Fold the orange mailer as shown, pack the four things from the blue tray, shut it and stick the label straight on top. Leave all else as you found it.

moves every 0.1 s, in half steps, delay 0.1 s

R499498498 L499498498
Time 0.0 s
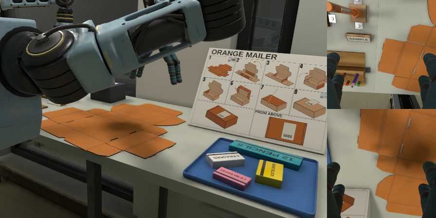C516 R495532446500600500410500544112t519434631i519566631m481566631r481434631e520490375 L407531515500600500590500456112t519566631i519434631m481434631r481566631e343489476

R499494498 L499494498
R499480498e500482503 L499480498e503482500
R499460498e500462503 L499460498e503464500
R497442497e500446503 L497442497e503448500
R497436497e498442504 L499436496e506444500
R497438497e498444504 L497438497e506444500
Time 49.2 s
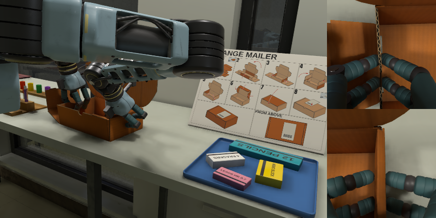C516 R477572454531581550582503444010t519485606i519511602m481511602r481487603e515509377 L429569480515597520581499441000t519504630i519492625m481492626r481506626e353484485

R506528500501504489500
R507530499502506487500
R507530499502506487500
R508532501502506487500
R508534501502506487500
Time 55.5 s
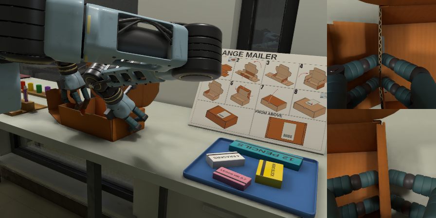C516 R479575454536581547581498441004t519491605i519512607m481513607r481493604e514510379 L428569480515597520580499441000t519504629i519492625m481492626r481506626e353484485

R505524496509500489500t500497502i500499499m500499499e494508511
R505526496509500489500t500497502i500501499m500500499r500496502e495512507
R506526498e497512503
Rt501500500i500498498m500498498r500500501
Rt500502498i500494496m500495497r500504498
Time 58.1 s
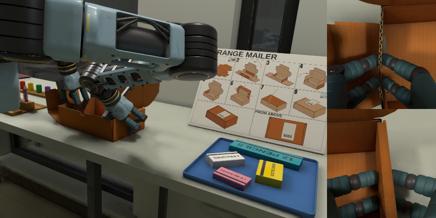C516 R479575453540579547580495440008t519490606i519514607m481515607r481491605e513511381 L428569480515597520580500441000t518504629i519492625m481492626r481506626e353484485

R503500500
hold
Rm500496498
R500506497509496498500i500497498r500501499
R502516496513494497500 L499502498500500503500
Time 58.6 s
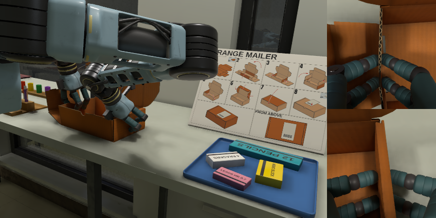C516 R479575454541579545579494439007t519489606i519513607m481514607r481491605e513510381 L428569480515597520581500441000t518504629i519492625m481492626r481506626e353484485

R500520494517492496500 L499502498498500504500
hold
hold
R503522495
Ri500495497
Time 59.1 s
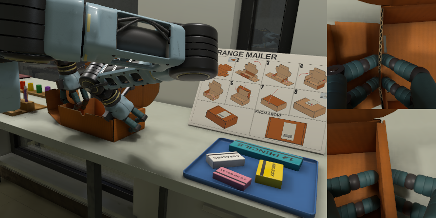C516 R479575454540578548580496440008t519489606i519514608m481515607r481491605e513511380 L428569480514597520581500441000t518504629i519492625m481492626r481506626e353484485

hold
Rm500495497
hold
R502500499500500500500 L502500499500500500500
hold
Ri500496497
hold
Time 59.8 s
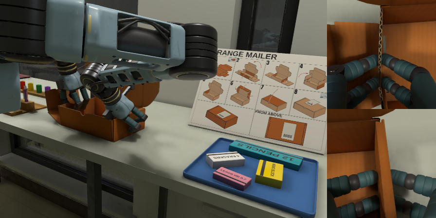C516 R479575453540580544579494439007t519489606i519512607m481514607r481491605e513510381 L428569479515597520581500441000t518504629i519492625m481492626r481506626e353484485

hold
R499498498i500498498m500497498
R500494497506496500500i500499500m500499500
R501494502505490503500i500500499m500500499r500499500
R504494505507486508500i500500499m500500499
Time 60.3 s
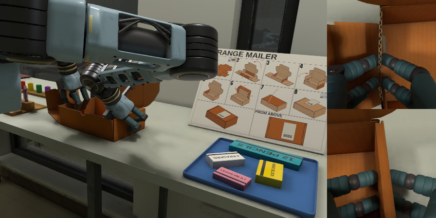C516 R479575454540579546579495439008t519489606i519513608m481515608r481491605e514510380 L428569480515597520581500441000t518504629i519492625m481492626r481506626e353484485

R504494507506482510500i500499499m500499499
R505494506506480510500
R504494505505484509500r500502499
R501496502i500496498m500496498
Ri500495497m500496497r500503498
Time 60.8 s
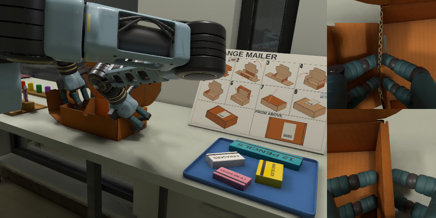C516 R480574455530580552585501448011t519489606i519516609m481517609r481488607e516509375 L428569479515597520581500441000t519504629i519492625m481492626r481506626e353484485

Rm500495497r500504498
Ri500494496m500494496r500504497
Ri500494495m500494495r500504497 Lt500496498i500511498m500497500r500502500
Ri500493495m500494495r500504497 Lt500494496i500514493m500491499r500509499
Ri500493495m500493495 Lt500491494m500492498r500508498
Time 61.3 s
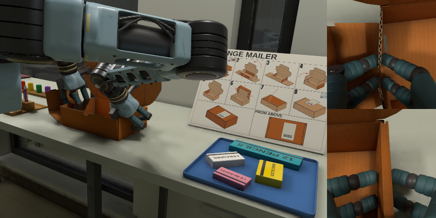C516 R480574455530580552585502448010t519489606i519516609m481517609r481489607e516509375 L428569479514597520581500441000t519505630i519492626m481492626r481507627e353484485

Ri500492494m500493494r500504496 Lt500485491i500513493m500492498r500508498
Rr500504496 Lt500480488i500513494m500488501r500512501
Ri500492494m500492494 Lt500476485m500492502r500509502
Ri500492493r500504496 Lt500474484r500505502
Ri500491493m500492493
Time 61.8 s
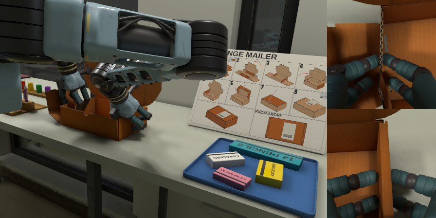C516 R480574455530580552585502448009t519489606i519515608m481516608r481490606e516509375 L428569479514597520580500441000t519506629i519493625m481478626r481521626e353484485

Rm500491493
Ri500491493
Rm500491493
hold
Ri500491492m500491492
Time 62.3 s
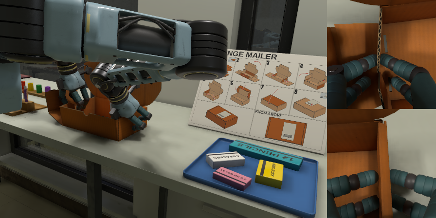C516 R480574455530580551585502448008t519489606i519514608m481515608r481491605e516509375 L428569479514597520580500441000t519503629i519490626m481477627r481522627e353484485

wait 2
R493498492504498502500i500491492m500491492 L500502500
R490498488503498503500
R486498483501500504500i500490492
R484498482500500506500m500491491
R483498483501500507500m500491491
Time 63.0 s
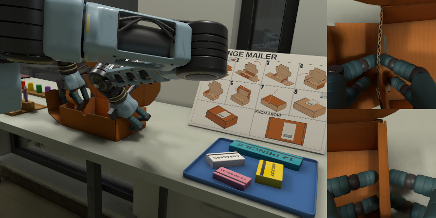C516 R479574453529581550584503446007t519489606i519512607m481514607r481491605e516509375 L428569479514597520580500441000t519503629i519490626m481477627r481522627e353484485

R484498482501500507500i500491492
R486500483500502506500i500493493m500494494
R488500484498502504500m500495495
R490500488i500495494m500496496
Ri500495495m500497497
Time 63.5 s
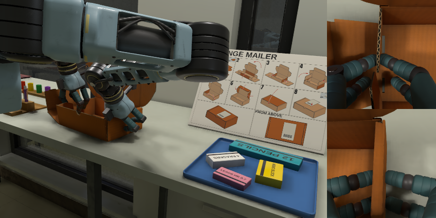C516 R476574450526583549583506445005t519489606i519510605m481511604r481490605e516510374 L428569479514597520580500441000t519503629i519490626m481477627r481522627e353484485

Rm500497498
R500500497500500500500i500496496m500498499r500505497
Ri500496497m500499500r500505498
Ri500497497m500499500r500506498
R500498500496502495500i500497498m500500501
R501500502495506491500i500497498
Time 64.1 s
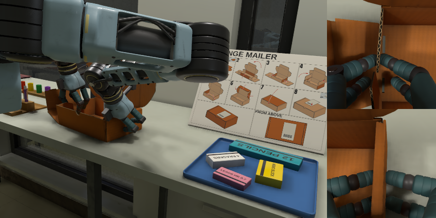C516 R476574450527583548583506444006t519489606i519511605m481512605r481490605e516510374 L428569479514597520580500441000t519503629i519490626m481477627r481522627e353484485

R501500502497508487500i500497498m500500501
R500502503501506489500i500497498
R500506503505502490500m500500501r500505497
R500508503508500491500i500497498m500501500
R500512503509502489500m500501500
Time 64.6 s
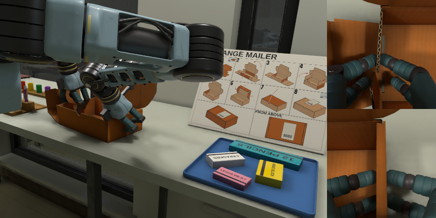C516 R476574451533581548581501441006t519489606i519512606m481513607r481491606e515510377 L428569479514597520580500441000t519503629i519490626m481477627r481522627e353484485

R500516503509502489500i500498498
R501520502508502488500m500501501
R501522502508502488500
R501522502
R501522502
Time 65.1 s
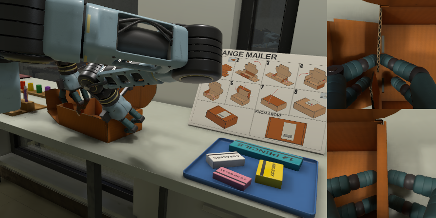C516 R476575451535580549581501441007t519489606i519512606m481514607r481491605e515511378 L428569479514597520580500441000t519502629i519490626m481477627r481522627e353484485

hold
Rr500504497
hold
Ri500498499m500501500r500503497 Lt500495497i500501498m500501503r500501503
Lt500521502i500492497
Lt500519501m500500503r500501503
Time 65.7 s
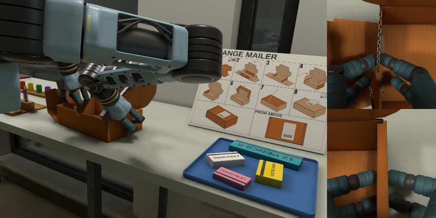C516 R476575451534580548581501441007t519489606i519512606m481514607r481491605e515511378 L428569479514597520580500441000t519503629i519488626m481477628r481523628e353484485

Rr500503497 Lt500519500i500493497m500499502r500501502
Rm500498500 Lt500514501i500488503
Lt500505501i500495504m500499501
Lt500500502i500500504
Ri500498500m500498500 Li500502503
